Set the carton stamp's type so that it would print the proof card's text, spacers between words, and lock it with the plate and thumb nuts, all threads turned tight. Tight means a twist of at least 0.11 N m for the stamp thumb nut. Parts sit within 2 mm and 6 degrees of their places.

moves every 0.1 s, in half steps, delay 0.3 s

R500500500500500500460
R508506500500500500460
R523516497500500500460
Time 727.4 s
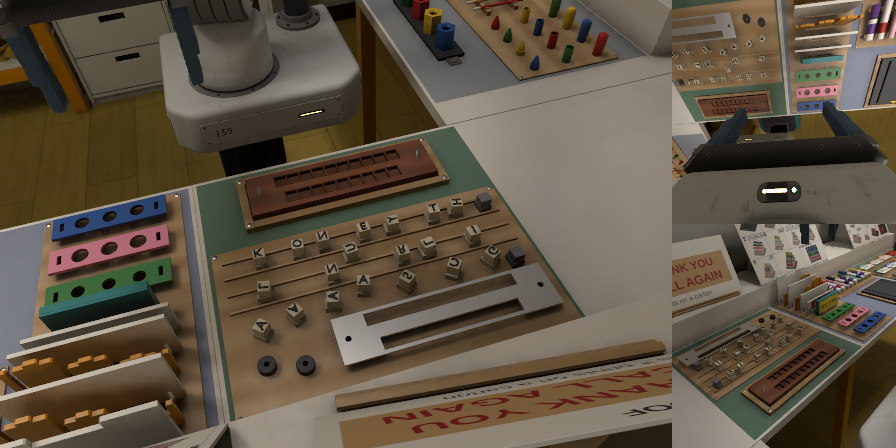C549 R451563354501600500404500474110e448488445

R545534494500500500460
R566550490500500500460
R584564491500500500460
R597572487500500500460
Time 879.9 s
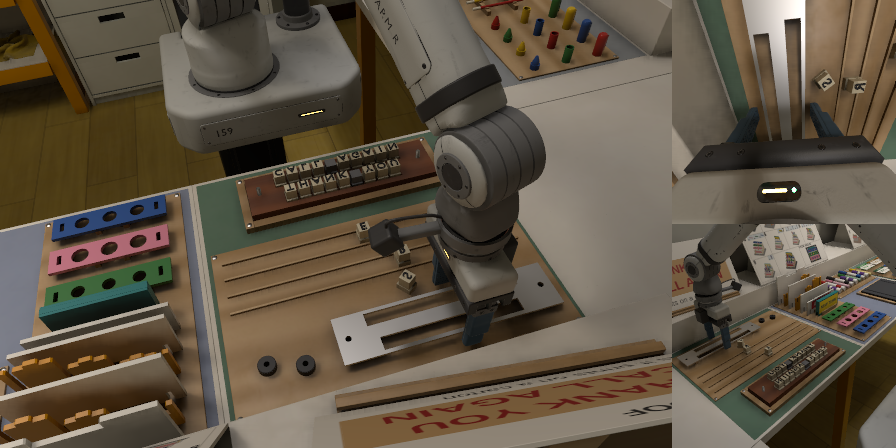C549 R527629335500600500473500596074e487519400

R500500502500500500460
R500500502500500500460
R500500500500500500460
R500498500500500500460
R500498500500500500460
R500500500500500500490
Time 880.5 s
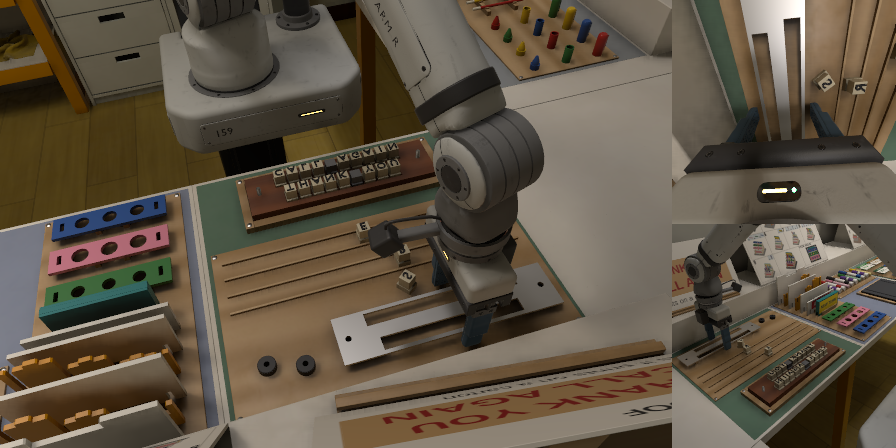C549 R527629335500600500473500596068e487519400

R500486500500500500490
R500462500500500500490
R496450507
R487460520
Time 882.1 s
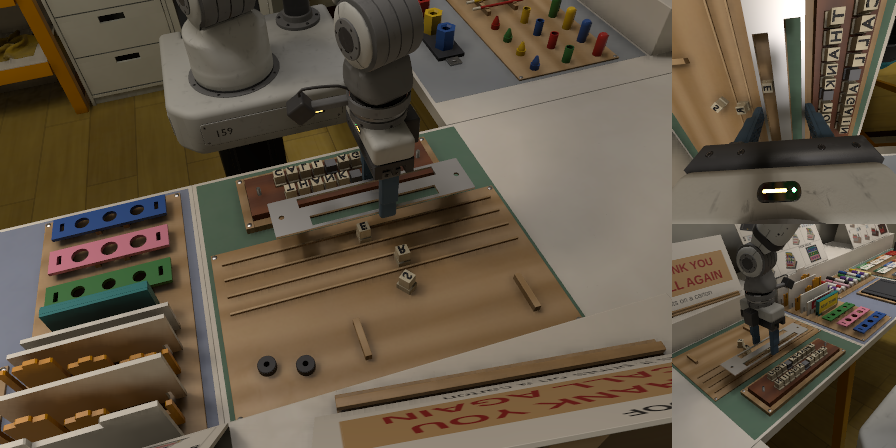C549 R506620376500600500473501596059e470495430

R485510527
R493510511
R500508502
R500506500
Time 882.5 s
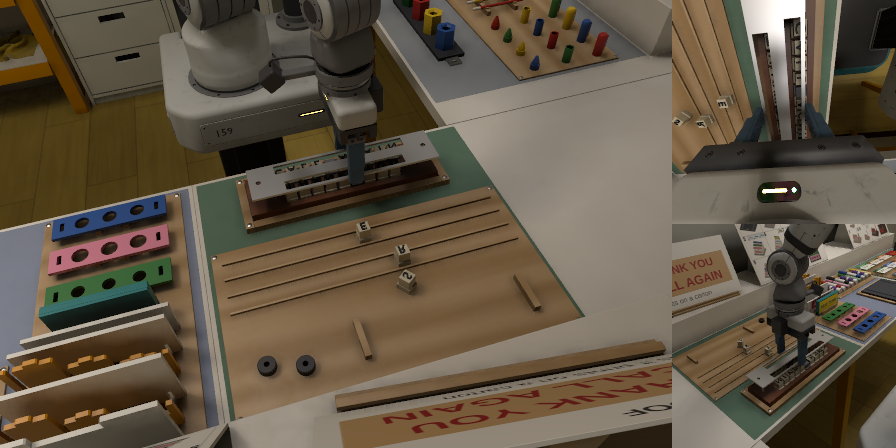C549 R498621391500600500474500597059e464491439

hold
hold
hold
R500502500
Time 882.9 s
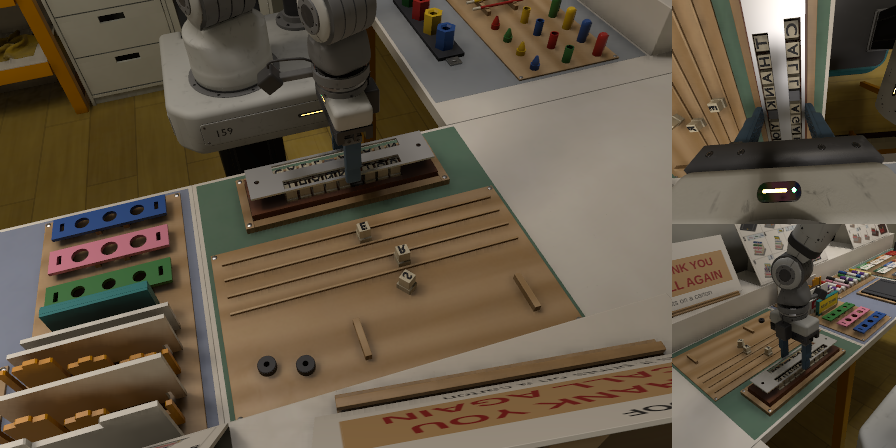C549 R497623393500600500474500597059e464491438

R500506500
R500508500
R500508500
R500506500
R500506500
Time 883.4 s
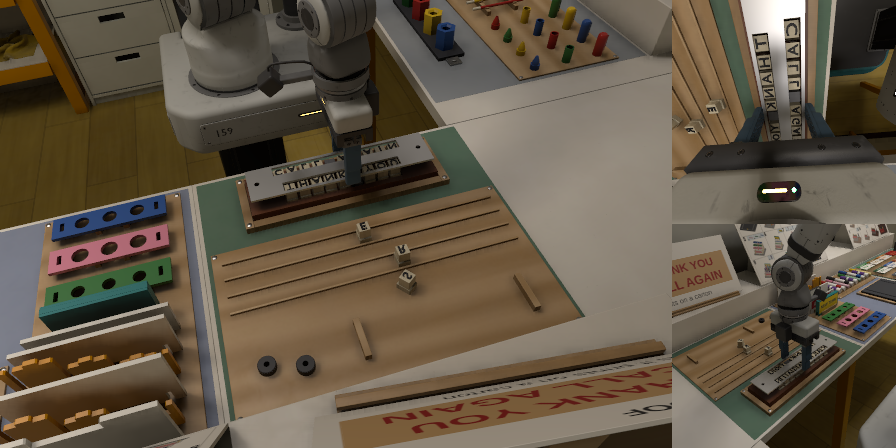C549 R497624393500600500474500597059e465491438

R500506500
R500508500
R500510500
R500510500
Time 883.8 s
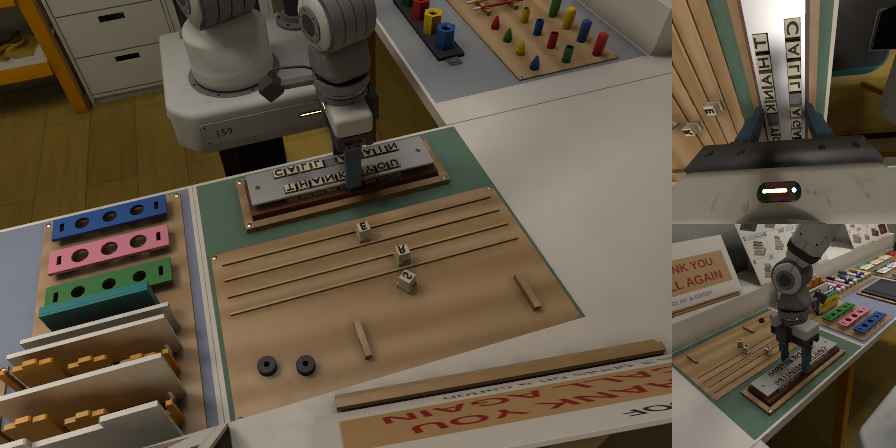C549 R497626393500600500474500597059e466492437

hold
hold
R500502500500498500510
hold
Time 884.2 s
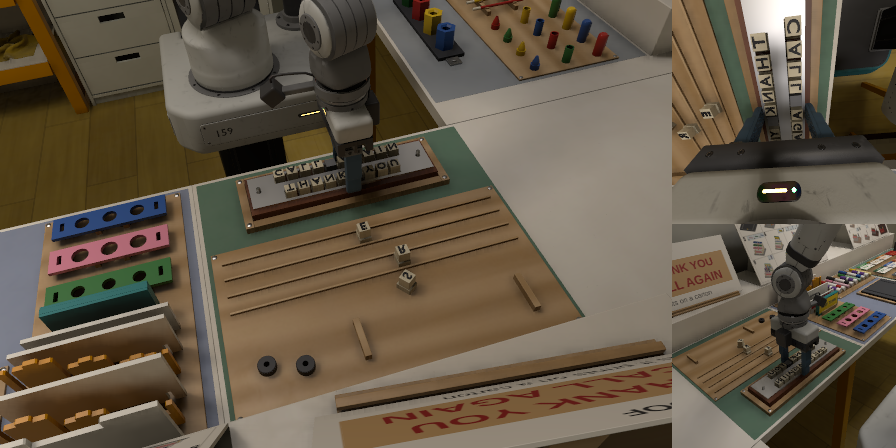C549 R497628393500600500474500597059e467493435

R500500500500500500500
hold
R500498500
R500488500
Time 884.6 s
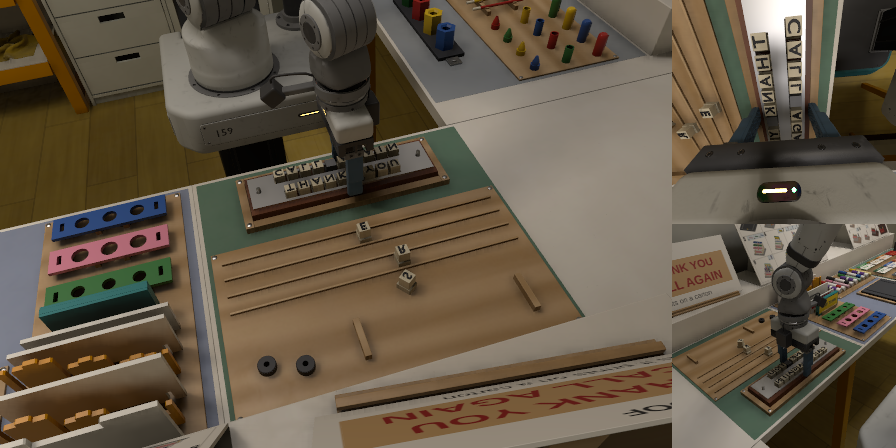C549 R497628393500600500474500597069e467493435

R500476500
R500478502
R500488502
hold
hold
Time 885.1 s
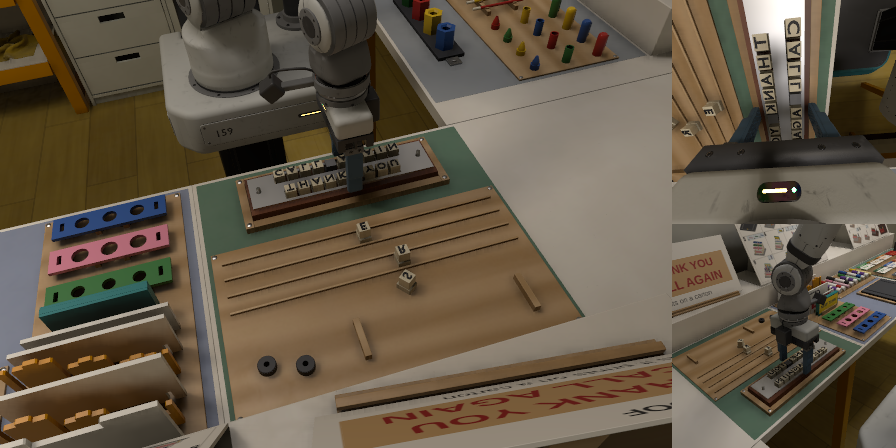C549 R497625393500600500474500597069e466492437

hold
R500492498500500500463
R499486496500498500500
R495482485500490500500
R491480469500478500500
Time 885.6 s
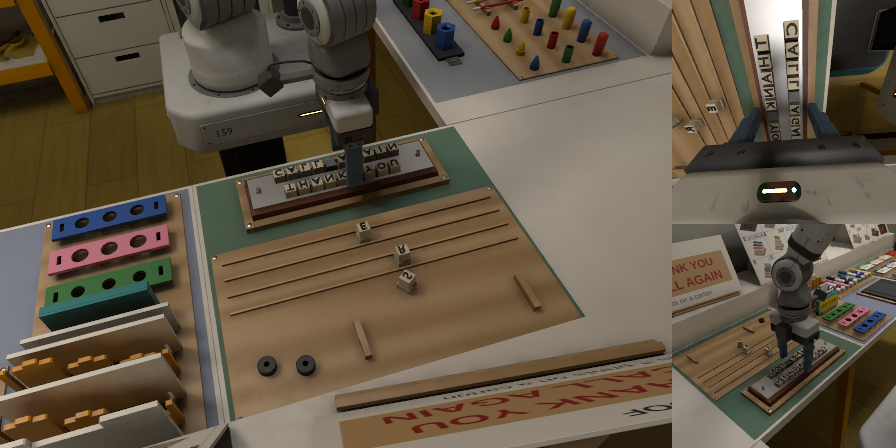C549 R497624393500600500474500597069e465491438

R484484445500460500500
R475490422500442500500
R471496403500430500500
R467498394500422500500
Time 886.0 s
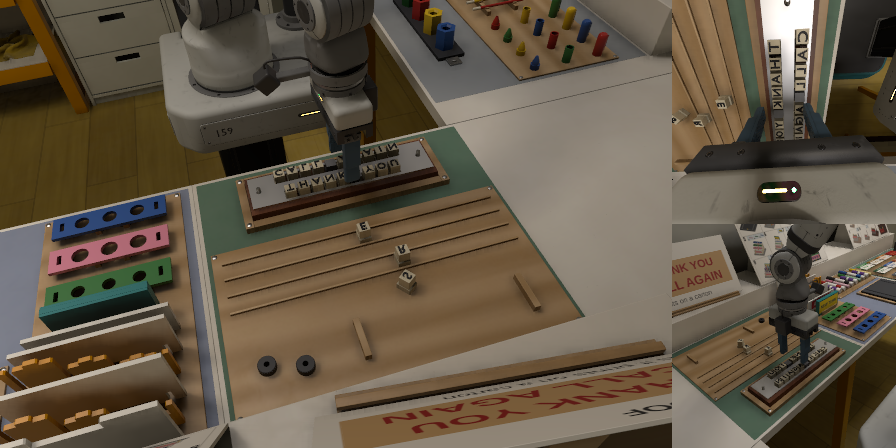C549 R495620388500600500463500593045e463491437

R466500390500418500500
R464500387498416500500
R464502389498416502500
R466502390498418502500
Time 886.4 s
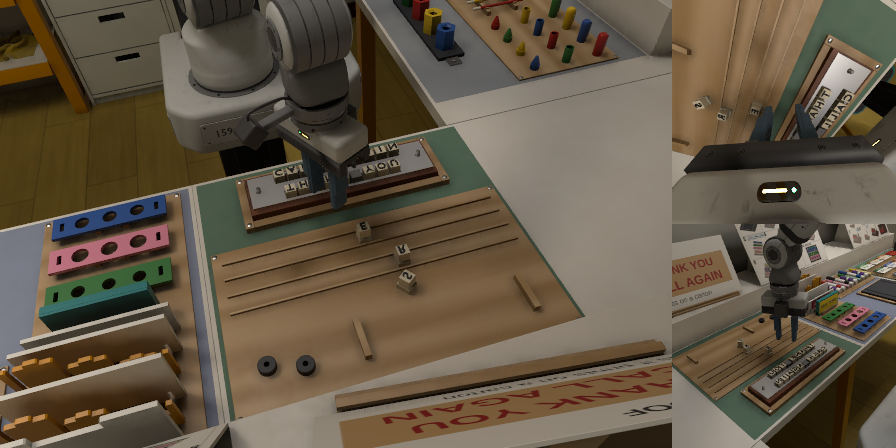C549 R490619370501600501426500567032e463494429

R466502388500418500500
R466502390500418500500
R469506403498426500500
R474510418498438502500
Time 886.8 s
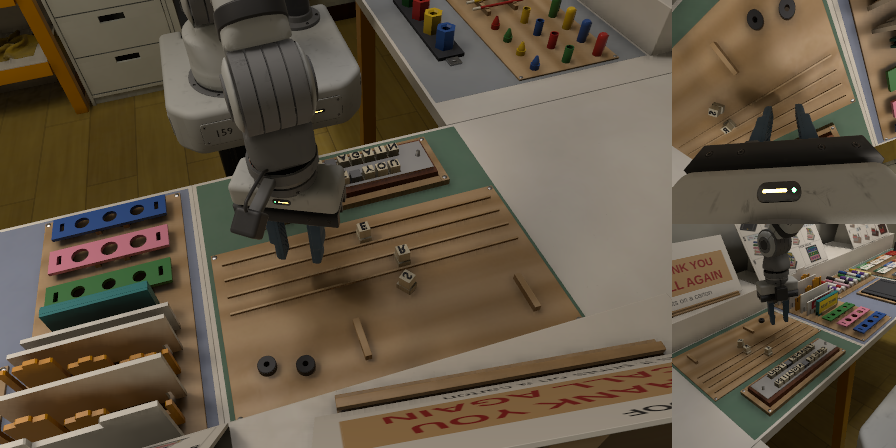C549 R481619344501600500400501505032e462503410

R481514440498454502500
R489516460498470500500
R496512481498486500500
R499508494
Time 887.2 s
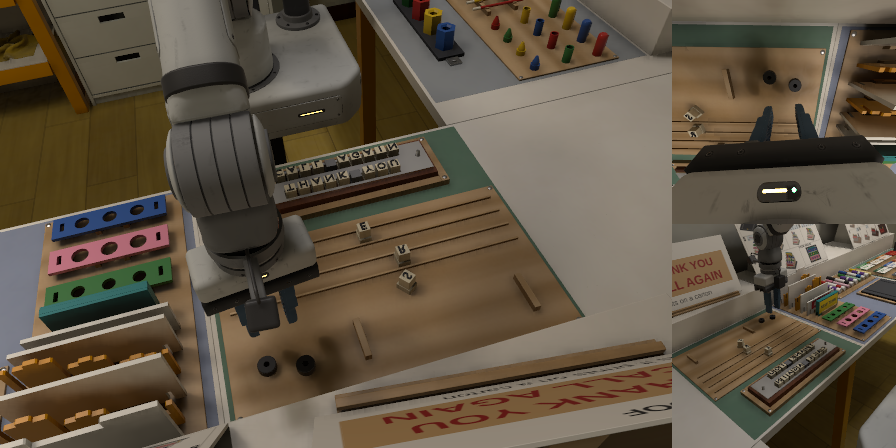C549 R475620326501600501409501459032e460509400

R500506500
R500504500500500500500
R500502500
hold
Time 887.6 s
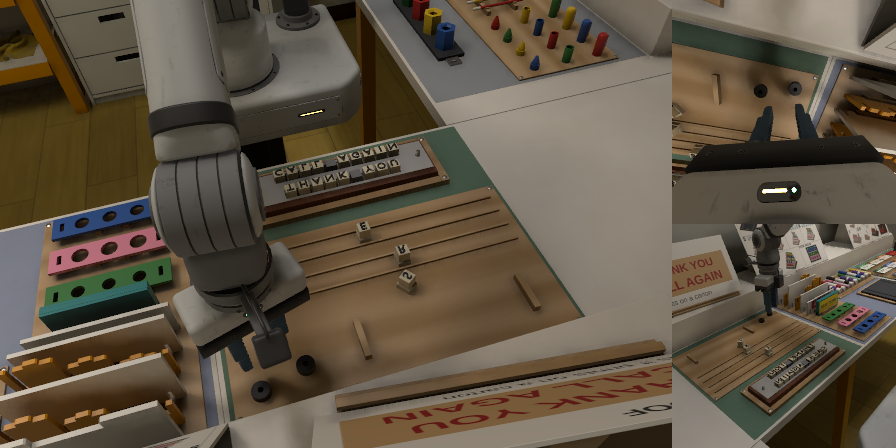C549 R474623320501600500415500447032e460513396

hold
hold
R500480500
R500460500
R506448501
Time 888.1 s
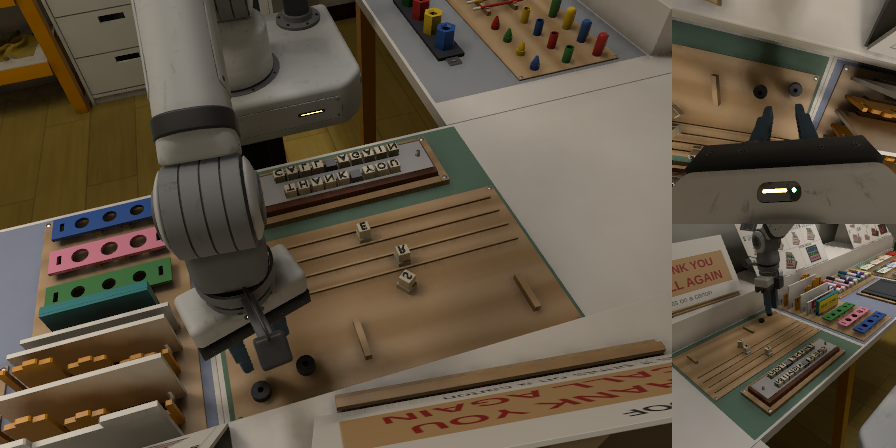C549 R474623320501600500415501447032e460513395

R512448501
R516448500
R515452499
R510470500
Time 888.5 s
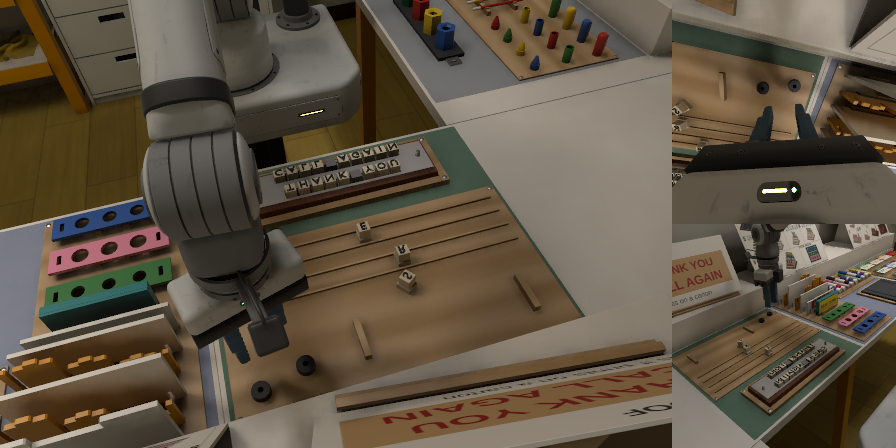C549 R474617320501600500415501447032e460511398

hold
hold
R500502500
hold
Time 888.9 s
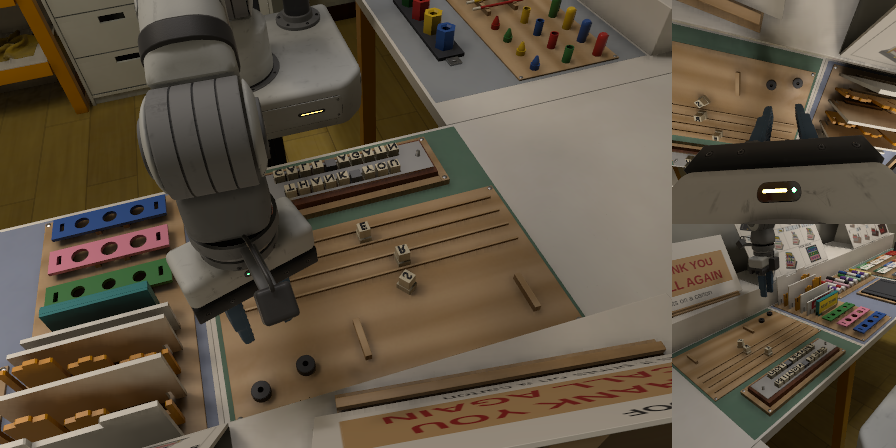C549 R477607320501600500415500447032e460508401

hold
hold
R514528501
R529558500
R535570500
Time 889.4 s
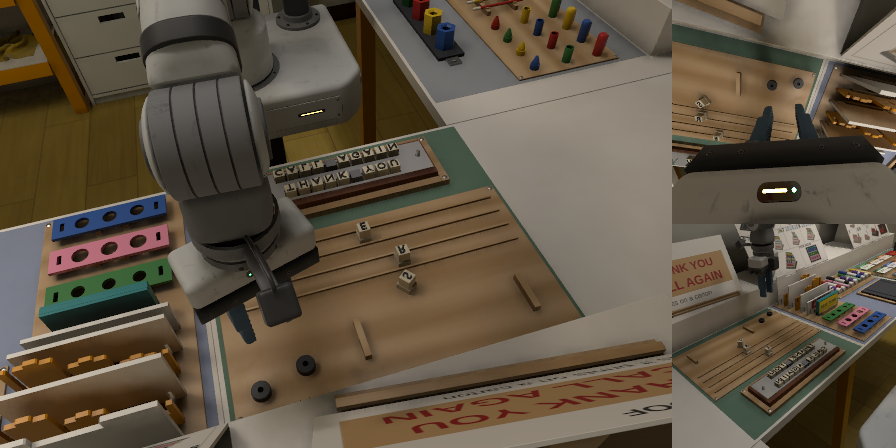C549 R477607320501600500415501447032e460508401

R531562501
R518540502
R506520499
R500506500
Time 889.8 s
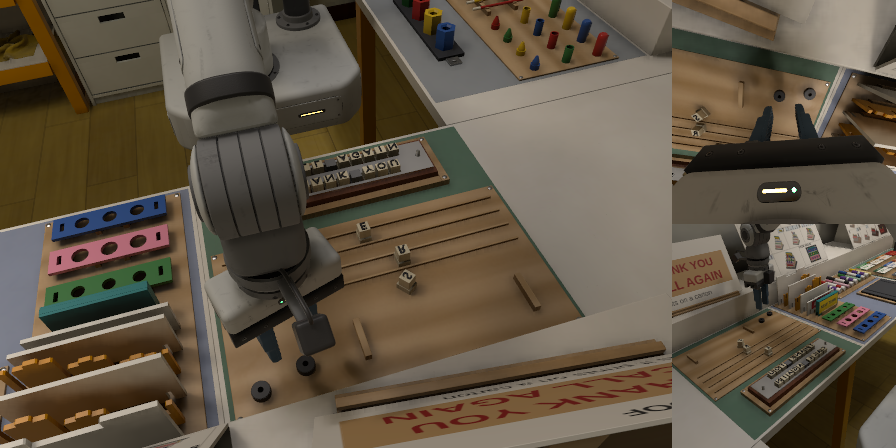C549 R483619320500600500415501447032e463512397

hold
R500502500
hold
hold
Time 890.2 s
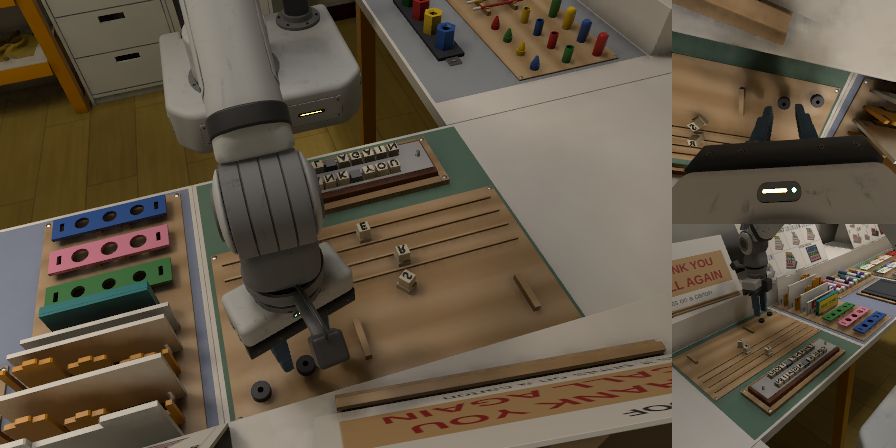C549 R484623320501600500415501447032e465515395

hold
R500510502
R500522502
R500528500
R500524500
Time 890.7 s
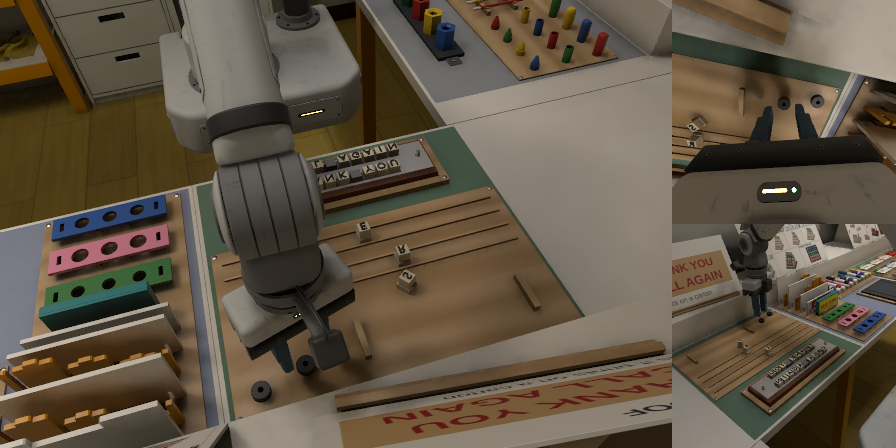C549 R484623320501600500415501447032e465515395

R500518500
R500512500
hold
hold
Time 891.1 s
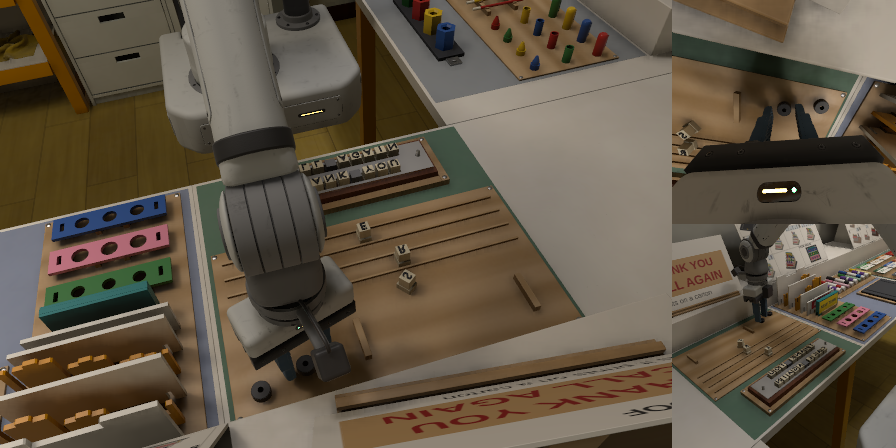C549 R484629320501600500415501447032e466517393

hold
R500500500500500500468
hold
hold
hold
